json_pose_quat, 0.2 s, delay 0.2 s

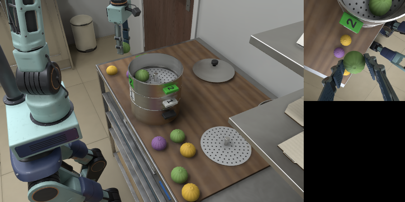R 377 177 237, 0 0 -100, -70 -71 0, 53. Base. Camera 71 -755 789, 32 68 -67, 90 -43 -1
{"arm": {"position": [0.377, 0.177, 0.237], "rotation": [0.002, -0.925, 0.380, 0.000], "gripper": 0.053}, "base": [0.000, 0.000, 0.000]}

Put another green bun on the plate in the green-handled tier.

{"arm": {"position": [0.411, 0.098, 0.274], "rotation": [0.000, -0.925, 0.380, -0.001]}}
